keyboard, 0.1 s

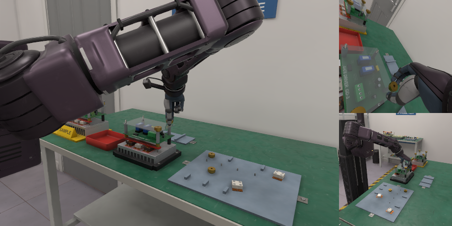R 5 199 701, 0 100 -1, 3 1 100, 24, tips 13 21 104, 20 58 105, 5 58 105, -8 33 52, -18 32 47. Base. Camera 324, 1 24 97, 100 -2 0

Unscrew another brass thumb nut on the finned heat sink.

> f1 w1 e10 ring 0 0 1
